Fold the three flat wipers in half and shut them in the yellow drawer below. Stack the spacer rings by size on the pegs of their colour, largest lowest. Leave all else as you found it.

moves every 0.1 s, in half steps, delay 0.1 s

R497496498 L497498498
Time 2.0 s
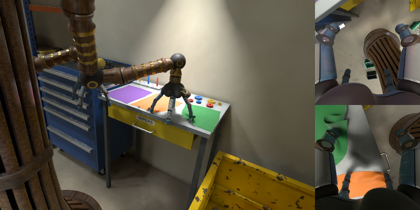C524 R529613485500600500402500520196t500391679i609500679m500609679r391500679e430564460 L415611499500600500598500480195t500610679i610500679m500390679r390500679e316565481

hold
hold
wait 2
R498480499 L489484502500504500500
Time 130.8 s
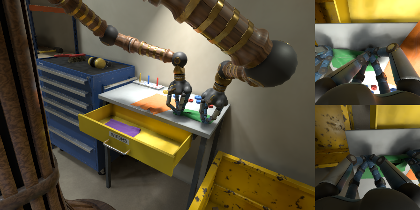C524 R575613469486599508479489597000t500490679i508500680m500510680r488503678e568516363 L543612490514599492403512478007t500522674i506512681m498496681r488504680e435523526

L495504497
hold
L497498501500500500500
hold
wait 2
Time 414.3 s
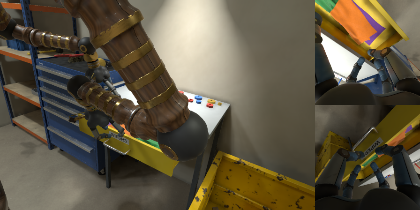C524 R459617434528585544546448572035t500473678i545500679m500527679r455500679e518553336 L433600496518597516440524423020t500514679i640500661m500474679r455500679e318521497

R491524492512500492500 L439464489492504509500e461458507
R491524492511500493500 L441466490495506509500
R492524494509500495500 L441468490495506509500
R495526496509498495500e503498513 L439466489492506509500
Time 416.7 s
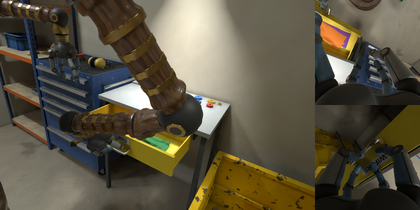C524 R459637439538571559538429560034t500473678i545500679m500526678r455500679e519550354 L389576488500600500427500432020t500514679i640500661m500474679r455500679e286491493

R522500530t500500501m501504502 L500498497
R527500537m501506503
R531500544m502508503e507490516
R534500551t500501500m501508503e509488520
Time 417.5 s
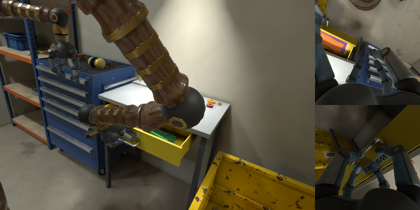C524 R470637457538571559538429560036t500473679i545500679m501528680r455500679e521547359 L389576488500600500427500432020t500514679i640500661m500474679r455500679e286491492

R538498554m498505500e505488522
R535496552m497504501e505488522
R535496549m497503501e504490521
R533498545m497503502e504490521
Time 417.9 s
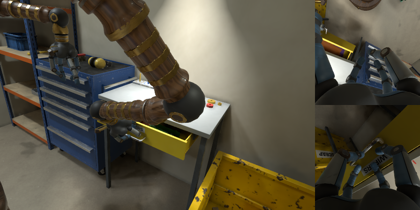C524 R477637469538571559538429560035t500473679i545500679m500527678r455500679e522545364 L389576488500600500427500432020t500514679i640500661m500474679r455500679e286491492

R530498540m497503503e502490520
R526498531t500499499m498502502e502492517
R521498528m500503502e501492514
R515500520m501503501e501496511
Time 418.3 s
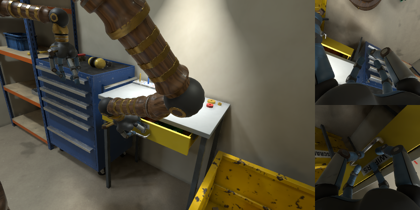C524 R483637477538571560538429560035t500473679i545500679m498527680r455500679e522543368 L389576488500600500427500432020t500514679i640500661m500474679r455500679e286491492

R511500512m503504501e501496508
R506500505m504505500
Rm504505500
Rm504506500
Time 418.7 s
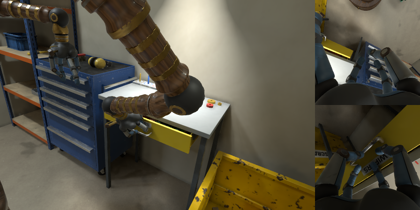C524 R485637481538571560538429560034t500472678i545500679m500526679r455500679e522543369 L389576488500600500427500432020t500514679i640500661m500474679r455500679e286491492

Rm503507501
R502498501m501508503
R503498503m499506503
R506498505m497503503
R506498508m495500502
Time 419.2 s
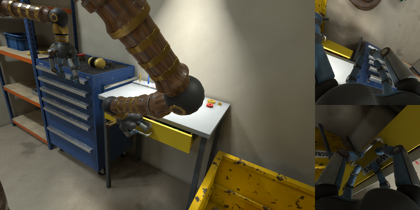C524 R485637481538571560538429560037t500472678i545500679m502529679r455500679e522543370 L389576488500600500427500432020t500514679i640500661m500474679r455500679e286491492

R506498508m493499501
R508500506m493498501
R508500506m496500500
R509500508t500501501m500503500
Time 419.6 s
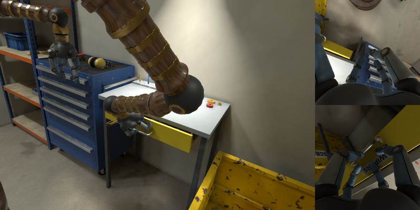C524 R486637483538571560538429560034t500472678i545500679m496525679r455500679e522543370 L389576488500600500427500432020t500514679i640500661m500474679r455500679e286491492

R508500506t500502501m506506500
R508498506t500503501m510506500
R506498508t500503500m510507500
R506498508t500503499m509507500
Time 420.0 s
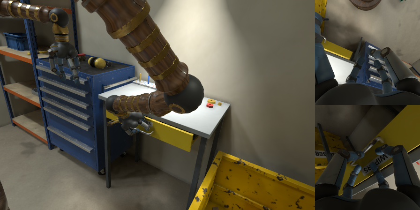C524 R487637484538571559538429560034t500473680i545500679m500526678r455500679e522542371 L389576488500600500427500432020t500514679i640500661m500474679r455500679e286491492

R506498508t500502498m504506502
R506498508
R506500508
R508500506t500497501m490496501
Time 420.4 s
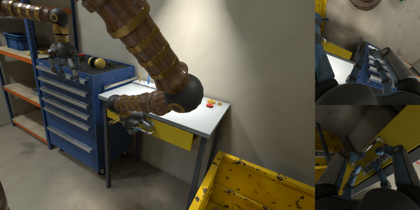C524 R488637486538571560538429560034t500475678i545500679m507529678r455500679e522542372 L389576488500600500427500432020t500514679i640500661m500474679r455500679e286491492

R509500508t500497501m490494500e500494513
R511502509t500495501m490494500e501492514
R511502509t500494502m491498501
R511502509t500492503m494505502
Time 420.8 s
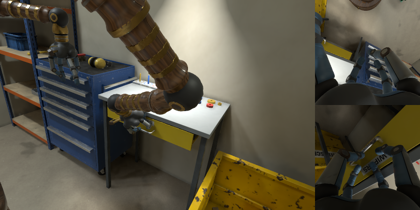C524 R489637487538571560538429560027t500475678i545500679m498522678r455500679e522541373 L389576488500600500427500432020t500514679i640500661m500474679r455500679e286491492

R509502508t500491504m499511503
R501500496t500490505m505509502
Rt500501501m510509502
Rt500506498m510509501
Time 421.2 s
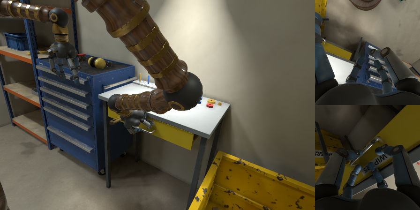C524 R489637488538571560538429560035t500466682i545500679m496520677r455500679e522542373 L389576488500600500427500432020t500514679i640500661m500474679r455500679e286491492

Rt500507497m510509502
Rm510512504
Rm508514505
R498498499m504514505
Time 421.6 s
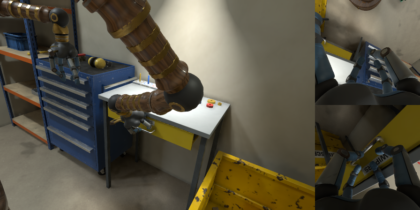C524 R490637487538571560538429559029t500472679i545500679m503521676r455500679e522542373 L389576488500600500427500432020t500514679i640500661m500474679r455500679e286491492

R495500493m500514506
R494502492m497514505
R495504491m493514505
R496508492m492511503
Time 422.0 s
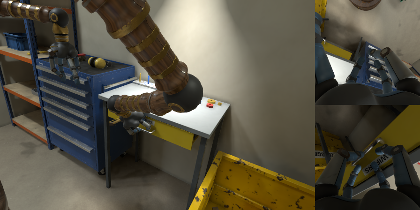C524 R488638486538571560538429560037t500472679i545500679m502529680r455500679e522542372 L389576488500600500427500432020t500514679i640500661m500474679r455500679e286491492

R499512494m491505501
R503512497m495496498
Rm501488496
Ri500498500m505491497r499499501
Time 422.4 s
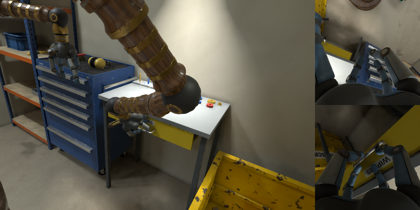C524 R488640486538571560538429560044t500472679i545501679m493536681r456501678e520543372 L389576488500600500427500432020t500514679i640500661m500474679r455500679e286491492

Ri500497500m506496499r498498501
Ri500496500r497497501
R500502500i500495500r496496502
R502502501i500494500r495495502
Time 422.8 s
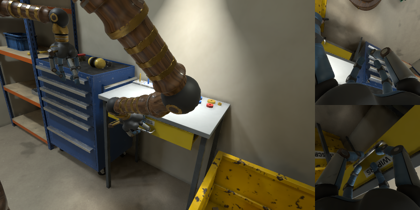C524 R488640486538571559538429560036t500472679i545501679m499527679r456501679e520543372 L389576488500600500427500432020t500514679i640500661m500474679r455500679e286491492

R503502503i501494500r494495502
R505504504
R503504503
R502502501i500504501r505502498
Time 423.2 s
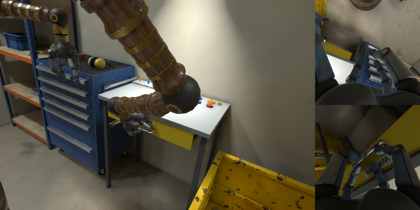C524 R489640487538571560538429560036t500472679i545497679m500527679r452499680e520543372 L389576488500600500427500432020t500514679i640500661m500474679r455500679e286491492

R503502503i501507501r507503497
R505502504i501509501r509504497
R505498504i500502500m500502500r503501499e501494511
R500498497500500500500t500501499i500497500m500504500r498499501e499500502
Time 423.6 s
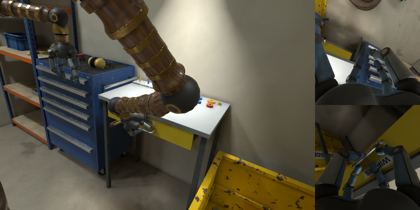C524 R489640488538571560538429560034t500472679i545504679m500525678r458501678e520543373 L389576488500600500427500432020t500514679i640500661m500474679r455500679e286491492

Rt500502499m501507502
Ri499497499m501509503r497499501
Rm501509503
Rt500499500i500499500m501509503
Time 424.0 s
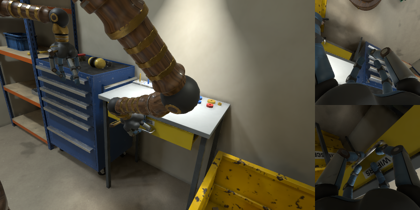C524 R489641487538571560538429560034t500474678i544501679m500527679r457501678e520544372 L389576488500600500427500432020t500514679i640500661m500474679r455500679e286491492

Rm501508503r497498501
R500496497503500500500m501507503r496498501
R496492492505500497500m501506503r495497502
R493490487511500493500m500504502r496496501
R491492482515498491500m499500500r499499500
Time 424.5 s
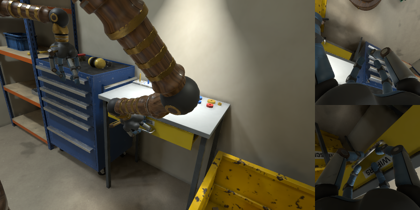C524 R489640487539569561537428558039t500472679i545500679m501531681r454499679e520544371 L389576488500600500427500432020t500514679i640500661m500474679r455500679e286491492

R491494482516498490500m499496498r503501499
R493498487517500488500m500495497r503502499
R496500489519502490500m500496498e482516493
R493500489519500490500
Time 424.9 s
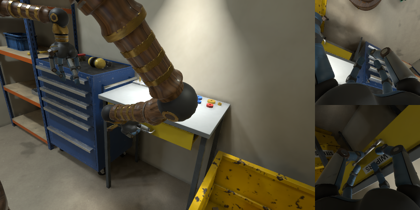C524 R487638485542560568532420551038t500472679i545500679m500530680r454499679e517548367 L389576488500600500427500432020t500514679i640500661m500474679r455500679e286491492

R493498489516500490500
R496498492512500492500
R499498494509500495500
R498498496504500498500
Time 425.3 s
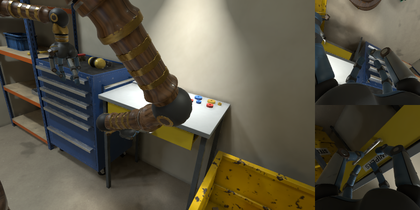C524 R486638483547547575525412540036t500472679i545500679m500528679r455500679e514550366 L389576488500600500427500432020t500514679i640500661m500474679r455500679e286491492

hold
hold
hold
R501498498
R504500501
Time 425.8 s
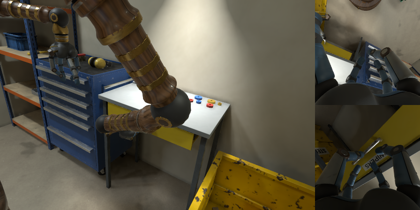C524 R486638483547545576524411538036t500472679i545500679m500527679r455500679e514551366 L389576488500600500427500432020t500514679i640500661m500474679r455500679e286491492

R505500504
R505498504
R503498503
R503498503
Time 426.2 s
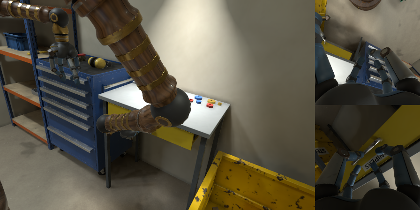C524 R487638484547545575524411538036t500472679i545500679m500527679r455500679e514551366 L389576488500600500427500432020t500514679i640500661m500474679r455500679e286491492

R503498503
R505498504
R505498504
R503498505
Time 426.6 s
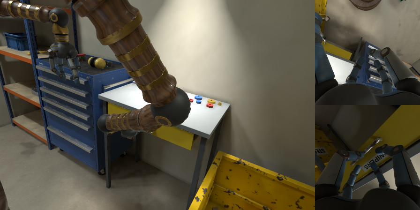C524 R488638485547545575524411538036t500472679i545500679m500527679r455500679e514551366 L389576488500600500427500432020t500514679i640500661m500474679r455500679e286491492

R502498504
R503498503
R505498504t500501501
R506498505
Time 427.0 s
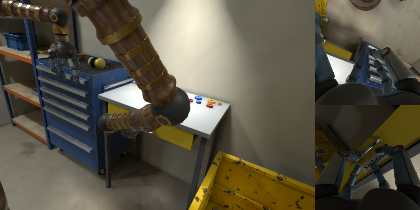C524 R488638486547546575524411539036t500472678i545500679m500527679r455500679e514551367 L389576488500600500427500432020t500514679i640500661m500474679r455500679e286491492

R506498508t500502502
R501498498
Rt500501501
Rt500500499
